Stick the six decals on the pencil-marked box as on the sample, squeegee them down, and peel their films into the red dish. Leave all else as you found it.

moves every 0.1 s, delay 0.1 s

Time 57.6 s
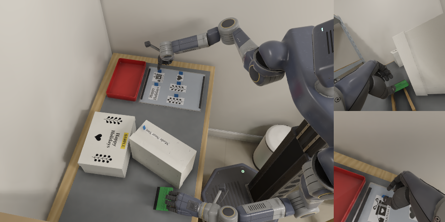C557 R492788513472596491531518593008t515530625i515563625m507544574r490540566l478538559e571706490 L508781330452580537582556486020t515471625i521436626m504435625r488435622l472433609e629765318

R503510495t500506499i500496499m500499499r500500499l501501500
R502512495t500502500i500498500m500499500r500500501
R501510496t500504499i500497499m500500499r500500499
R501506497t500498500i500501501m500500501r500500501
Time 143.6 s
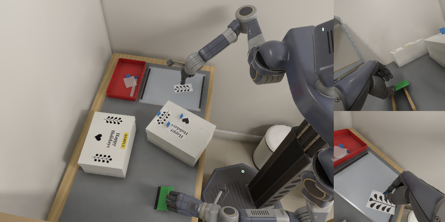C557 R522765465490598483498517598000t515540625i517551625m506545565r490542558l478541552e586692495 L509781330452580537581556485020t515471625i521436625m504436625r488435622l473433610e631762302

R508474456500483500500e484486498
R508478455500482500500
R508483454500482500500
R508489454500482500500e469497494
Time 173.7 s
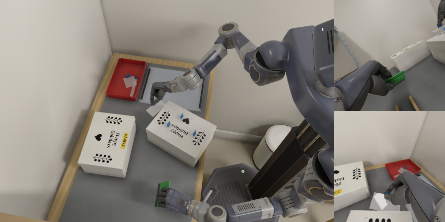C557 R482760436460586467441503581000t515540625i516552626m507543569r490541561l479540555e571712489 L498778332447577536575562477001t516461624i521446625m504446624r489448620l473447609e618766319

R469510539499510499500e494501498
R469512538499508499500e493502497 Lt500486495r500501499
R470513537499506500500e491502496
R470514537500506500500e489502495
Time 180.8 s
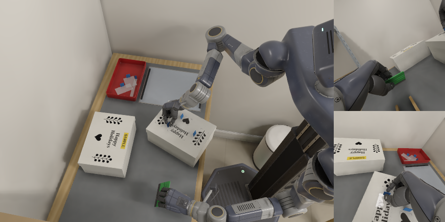C557 R503766408488591461427518566000t515538625i516557626m507544574r490540566l478539560e557711483 L498778332447577536575562477001t515461624i521446625m503445625r488446620l473447609e618766319

Ri501494499
Rt501506498i501496498m500500499r500500499l501500499
Ri500497498m500500497r500500497l501500497
R501498500501500501500t501507498i501495499
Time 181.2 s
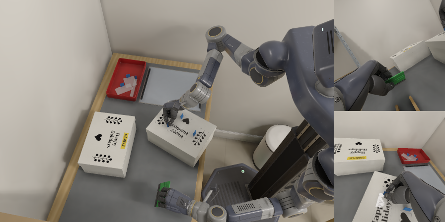C557 R503766408488591461427518566000t515541625i517554625m507544573r490540565l479539559e557711483 L498778332447577536575562477001t515461624i521446625m503445625r488446620l473447609e618766319

R501497500t500506498m500500497r500500497
R502495499501500502500m500500497r500501498l500500498
R502492499502500503500r500501498l500501498
R503489499502500503500
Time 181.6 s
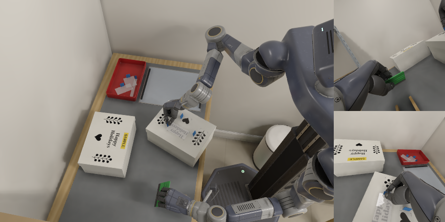C557 R503765408486592463426515566000t515541625i517553626m507544570r490541562l479539556e557711483 L498778332447577536575562477001t515461624i521446625m503445625r488446620l473447609e618766319

R503488499502500503500
R502488499502500503500 Li499511496m501504498
R502488498501500502500
R502492499
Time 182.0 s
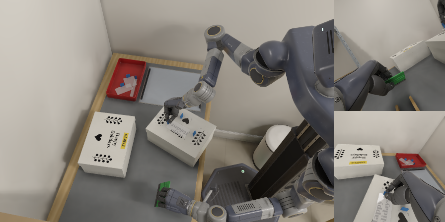C557 R504759408482592465426510566000t515541625i517553626m507544569r490541561l479540555e555709482 L498778332447577536575562477001t515462624i521446625m504446625r488446620l473447609e618766319

hold
hold
R496498508501504501500e501496503
R491496518500507501500e506494504
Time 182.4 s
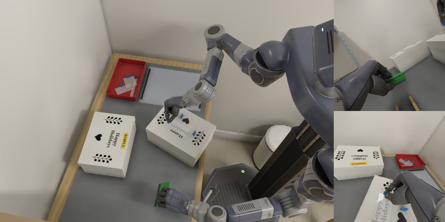C557 R503758409480592466427509568000t515541625i517553626m507544569r490541561l479540555e555709483 L498778332447577536575562477001t515462624i521447625m504446625r488446620l473447609e618766319

R485494529500512500500e511495509
R480493538500516500500e512496508
R478492543500517500500e511495506
R476492545500518500500e509495506
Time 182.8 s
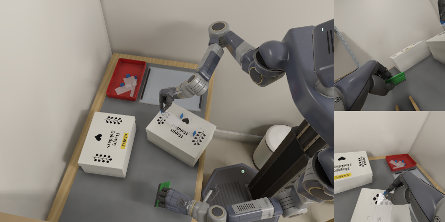C557 R494756425474592471443510582000t515541625i517553626m507544569r490541561l479540555e561706486 L498778332447577536575562477001t515462624i521447625m504446625r488446620l473447609e618766319

R476495546500519500500e506497504
R476498545500519500500e503499502
R476502545500519500500e500501500
R476506545500518500500t501505499i500495498m500500499e497502498
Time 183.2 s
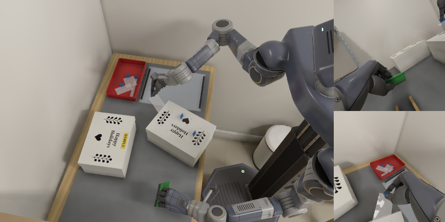C557 R483755446467592479469511595000t515541625i517553626m507544569r490541561l479540555e563706487 L498778332447577536575562477001t515462624i521447625m504446625r488446620l473447609e618766319

R476510544500518500500e494505496
R477513543500518501500e491506494
R477518541500517501500e488507492
R478521540500517500500e485508490
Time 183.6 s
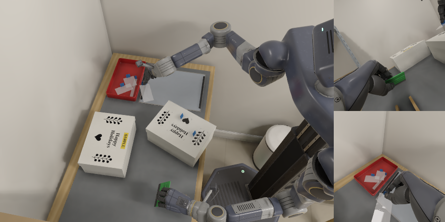C557 R473760464463592487492511599000t515541625i516553626m507544568r490541561l479540555e561707486 L498778332447577535575562477001t515462624i521447625m504446625r488446620l473447609e618766319

R478523540501517500500e484509488
R479525539501517500500e481510485
R479526538500516501500e478510482
R480528535500515501500e476509479
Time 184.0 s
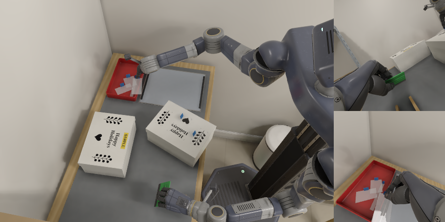C557 R462773485461592498521511597000t515541625i516553626m507544568r490541561l479540555e551712479 L498778332447577535575562477001t515462624i521447625m504446625r488446620l473447609e618766319

R485533526500511500500
R491536515501507500500
R497530506501503501500
R500522500t501504499i501496499
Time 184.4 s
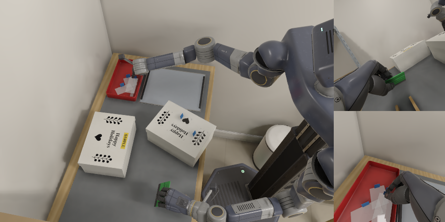C557 R457787493461592502532511594000t515541625i516553626m507544568r490541561l479540555e544718471 L498778332447577535575562477001t515462624i521447625m504446625r488446620l473447609e619766319

R501513499t500501500i500499500
R502507499t500499500i500501500
Rt500498500i500502500
Rt500497500i500503500
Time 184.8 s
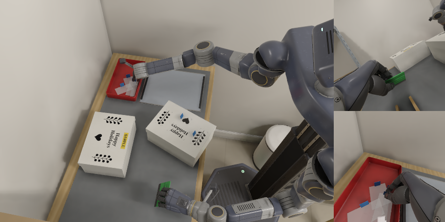C557 R457792493461592503532511594000t515540625i516554626m507544568r490541561l479540555e544720469 L498778332447577536575562477001t515462624i521447625m504446625r488446620l473447609e619766319

Rt500495500i499504500
Rt500493500i499506500m500500503r500500502l500500502
Rm500501503r500499503l500499503
Rt500496499m500501503
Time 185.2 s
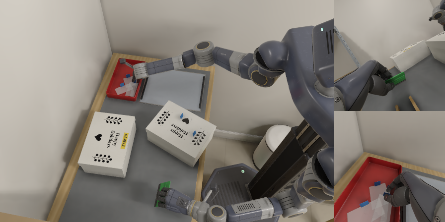C557 R457792493461592503532511594003t515534625i516560626m507544570r490541563l479540557e544720469 L498778332447577536575562477001t515462624i521447625m504446625r488446620l473447609e619766319

Rm500500502r500500502l500499502
R501498499m500500502r500500502
Rl500500501
Ri500500499m500500502 Lt502485495
hold
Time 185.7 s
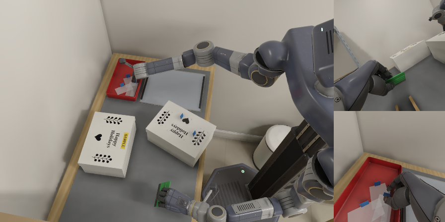C557 R457792493461592503532511594005t515532624i516561625m507544574r490540566l478539559e544720469 L498778332447577536575562477001t515462624i521447625m504446625r488446620l473447609e619766319

hold
R503490499
R505481497500499500500t500498500i499502500
R512475490500496500500e513489517
R520474480499491500500i500502500e523489524
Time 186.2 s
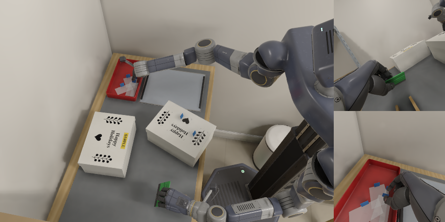C557 R459785491461592502529511595007t515531624i515562625m507544574r490540566l478539559e547717474 L498778332447577536575562477001t515462624i521447625m504446625r489446620l473447609e619766319

R527477472499487500500e529494525
R531482466499484499500e529497521
R532485463499483499500e529497518
R531485463499483500500e527497515
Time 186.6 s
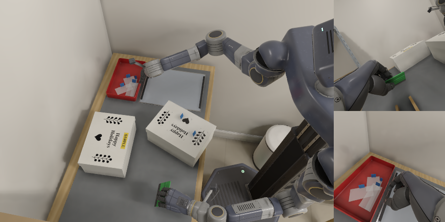C557 R470777479462592493511512599008t515530624i516563625m507544574r490540566l478539559e557715482 L498778332447577536575562476001t515462624i521447625m504446625r489446620l473447609e619766319

R531485463499483500500e525496513
R531485463499482499500e522494511
R531485463499482499500e521494510
R531485463498483499500e518494508
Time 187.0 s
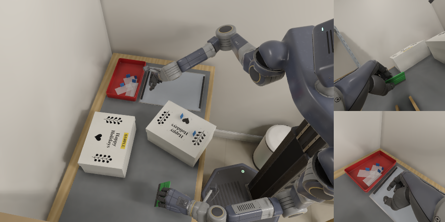C557 R483771463465592482485513598008t515530624i516563625m507544574r490540566l478539559e569713488 L498778332447577536575562477001t515462624i521447625m504446625r489446620l473447609e618766319

R531485463498483499500e516493507
R530485463499483500500e514492506
R530486463499483500500e512493505
R531487463499482499500e510494504
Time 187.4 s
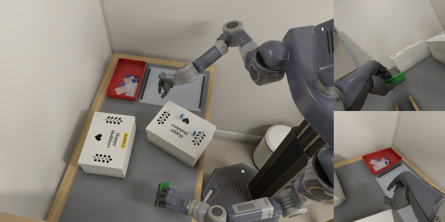C557 R498764444472592471458515589008t515530624i516563625m507544574r490540566l478539559e577709491 L498778332447577536575562477001t515462624i521447625m504446625r489446620l473447609e618766319

R531490462499482499500e506494503
R531492462499483499500e503496502
R529494464499484499500e500497501
R526496467499485499500e498498501
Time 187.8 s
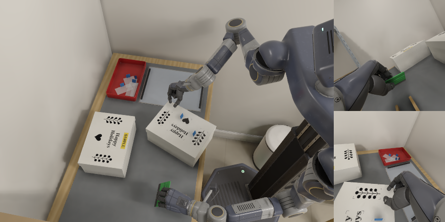C557 R511760428482592464436517575008t515530624i516563625m507544574r490540566l478539559e579708492 L498778332447577536575562477001t515462624i521447625m504446625r489446620l473447609e618766319

R520498475499488499500e498500500
R514499484499492500500e499501499
R507499492e499499500
R503499497500499500500e499500500
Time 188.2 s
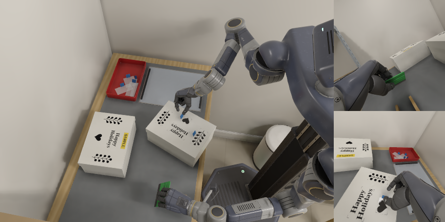C557 R518760420487591461427517566008t515530624i516563625m507544574r490540566l478539559e579707492 L498778332447577536575562477001t515462624i521447625m504446625r489446620l473447609e618766319

R501500499e499500500
hold
R501501500t500502500i500498500
R502505499t501504499m500499499
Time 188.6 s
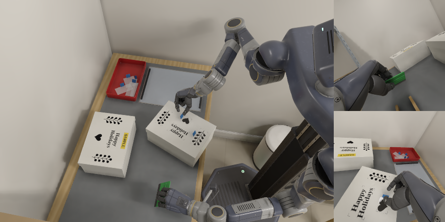C557 R518760420487591462427518566008t515530624i516563625m507544574r490540566l478539559e578707492 L498778332447577536575562477001t515462624i521447625m504446625r489446620l473447609e618766319

R503511498t500502500m500499500
R503513497t500503500i500498500
R503511498t500499501i500500501
R503506498t500502499i500497499m499500499
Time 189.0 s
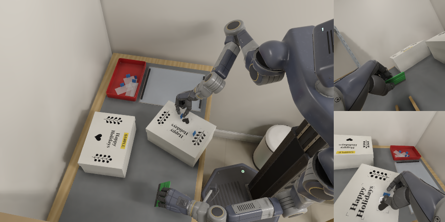C557 R518765419487591461427518566003t515533624i516561625m507543574r490540566l478539559e579711491 L498778332447577536575562477001t515462624i521447625m504446625r489446620l473447609e618766319

Rt500499500i500501500m499500500
hold
Rt500502501i500498501m500500501
hold
Rt500504500i500495500
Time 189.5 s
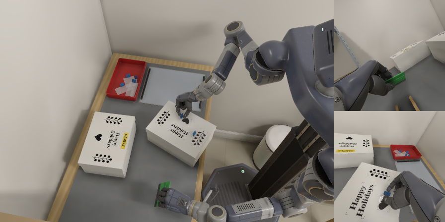C557 R519766419487591461427518566002t515534624i516560626m506543574r490540566l478539559e579711491 L498778332447577536575562477001t515462624i521447625m504446625r489446620l473447609e618766319

Rt500505500i501494500
Rt500505500i501494500 Li499511495m500503499
Rt500504500i501495500
Rt500505500
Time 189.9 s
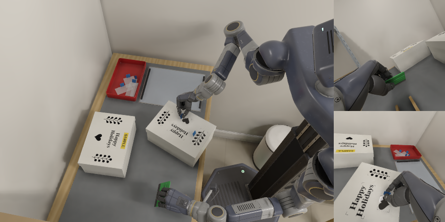C557 R519766419487591461427518566000t515539625i516554626m506543574r490540566l478539559e579711491 L498778332447577536575562477001t515462624i522447625m504446625r488446620l473447609e618766319

Rt500503499i501494498m500500499
Rt500503498m500500497r500500498l501500498
R502498499501500501500t500505498i501493498r500500497
R502497499502500502500m500500497l501500497
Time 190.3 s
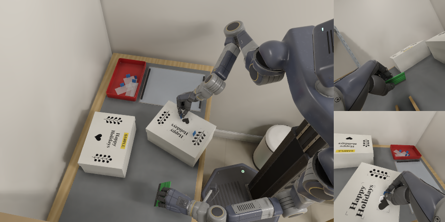C557 R518766419487591462427517566000t515540624i517552626m506543572r490540565l479539558e579711491 L498778332447577536575562477001t515462624i522447625m504446625r488446620l473447609e618766319

R502495499503500504500m500500497r500500497
R503494498503500505500l500501498
R504491498504500506500
R504487497504500507500e492500498
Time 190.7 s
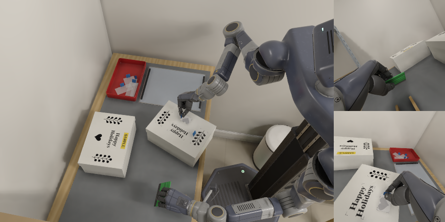C557 R519764419482592466426510567000t515540625i517551626m506543569r491540561l479540555e577712491 L498778332447577536575562477001t515462624i522447625m504446625r488446620l473447609e618766319

R503486498504500507500e491499497
R503487498503500505500e492499498
R502492499502500503500
hold
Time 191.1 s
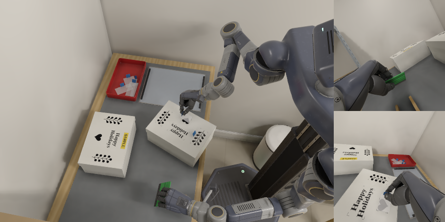C557 R520758418474592471426500567000t515540625i517551626m506543569r491540561l479540555e575712490 L498778332447577536575562477001t515462624i522447625m504446625r488446620l473447609e618766319

hold
hold
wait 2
R501501499
hold
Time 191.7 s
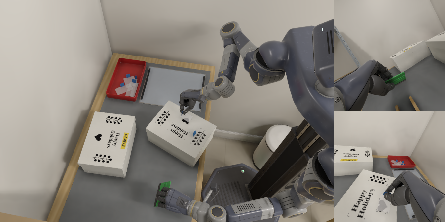C557 R519758419473592471426499567000t515540625i517551626m506543569r491540561l479540555e574712490 L498778332447577536575562477001t515462624i522447625m504446625r488446620l473447609e618766319

Rt501506498i500496498m500501499r499501499
hold
hold
R495499506500502499500
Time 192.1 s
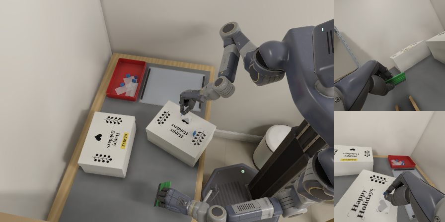C557 R519759419473592471426499567000t515539625i517550625m506544568r490541561l479540555e574712490 L498778332447577536575562477001t515462624i522447625m504446625r488446620l473447609e618766319

R487499514499505499500
R477499524498508498500e511493505
R470499531497510498500e510490505
R466499535497511498500e506492503
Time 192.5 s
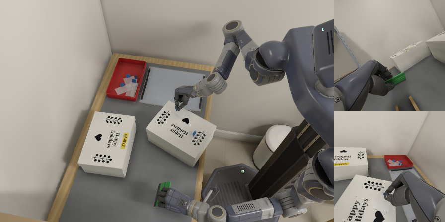C557 R512759426473592471432503573000t515538625i517550625m506544568r490541560l479540555e577710491 L498778332447577536575562477001t515462624i522447625m504446625r488446620l473447609e618766319

R464500537497511497500e501495501
R464501537497511497500e497497500
R465503537498510498500e493496499
R465505536498509498500e490498498
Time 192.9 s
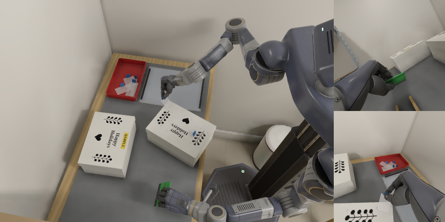C557 R495759443472592471446510583000t515538625i517550625m506544568r490541560l479540555e579707492 L498778332447577536575562477001t515462624i522447625m504446625r488446620l473447609e618766319

R465507536498509498500e488501497
R465510536498508499500e487503496
R465513535499507499500e484503495
R466515534499506499500e482505493
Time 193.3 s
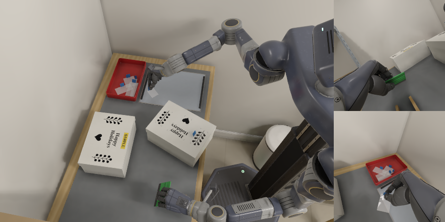C557 R477764462472592472458514590000t515538625i517550625m506544568r490541560l479540555e572708490 L498778332447577535575562477001t515462624i522447625m504446625r488446620l473447609e618766319

R466517534499505499500e481506492
R467519534499504500500e479507490
R468520533499504500500e477507488
R468522533500504500500e474508485
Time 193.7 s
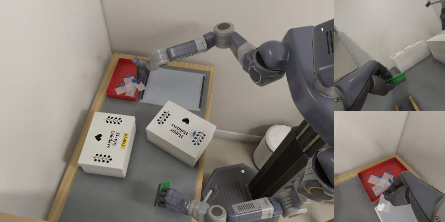C557 R464772475471591471463517592000t515538625i517550625m506544568r490541560l479540555e565710488 L498778332447577535575562477001t515462624i522447625m504446625r488446620l473447609e618766319

R470525531500503500500e472510482
R478530522500502500500e476513481
R487534513e482515482
R495530505
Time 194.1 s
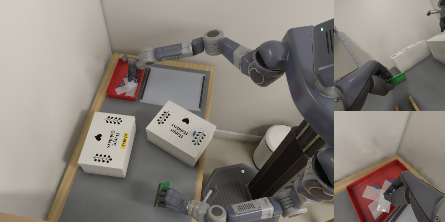C557 R452784487471591471467518593000t515538625i517550625m506544568r490541560l479540555e554714480 L498778332447577535575562477001t515462624i522447625m504446625r488446620l473447609e618766319

R500522501501501500500t501506499i500498500
R502513499t500502500i500499500
R502507498t500499500i500501500
Rt500497500i500501500
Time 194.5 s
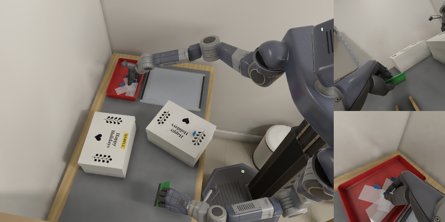C557 R451793488471591472468518593000t515539625i517552626m506544568r490541560l479540555e551718476 L498778332447577536575562477001t515462624i522447625m504446625r488446620l473447609e619766319

R501500499t500496500i500502501
Rt500496499i499505501
Rt500491499i498515500m500500503r500500502l500500502
Rt500494500i498510500m500499504
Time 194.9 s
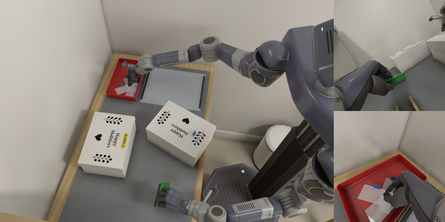C557 R451794488471592472468518593002t515533624i516555626m506544569r490541561l479540555e551719476 L498778332447577536575562477001t515462624i522447625m504446625r488446620l473447609e619766319

Rt500499500i499507500m500500502
R501498499m500500502r500500502l500500502
R501497499m500500502r500500502
Rm500500502r500500502
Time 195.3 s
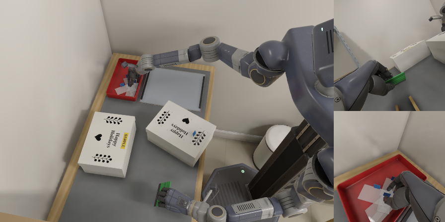C557 R451793488471592472468518593006t515531624i515562626m506544572r490541564l478540558e551719476 L498778332447577536575562477001t515462624i522447625m504446625r488446620l473447609e619766319

Rt500501500i500499500m500500502r500500502
Rl501499501
Rr500499501
R502494500
R503485501
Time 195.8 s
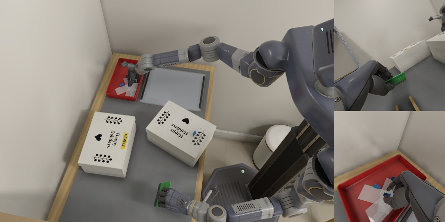C557 R451793488471592472468518593005t515532624i515561626m506544574r490540566l479539559e551719476 L498778332447577536575562477001t515462624i522447625m504446625r488446620l473447609e619766319

R509477496500499500500t500498500i500502500
R517472485500497500500e517488517
R524472476500496500500e522487519
R530475468500495499500e523491516
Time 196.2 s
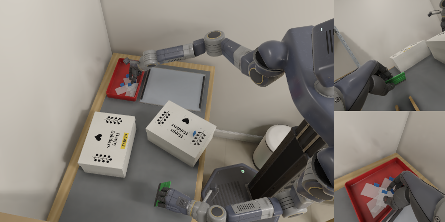C557 R457782483471592472465518592008t515531624i515562626m506544574r490540566l479539559e559714483 L498778332447577536575562477001t515462624i522447625m504446625r488446620l473447609e619766319

R532478464500494499500e521493513
R532480462500493499500e519492511
R532481462500493499500e516492509
R532480463500494499500e514494507
